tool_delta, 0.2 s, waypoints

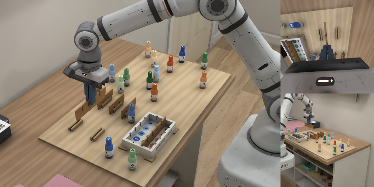R -135 761 1040, 0 100 -1, -86 0 51, 3. Camera 894, 2 58 82, 100 -3 0

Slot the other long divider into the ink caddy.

R484452496501500500497
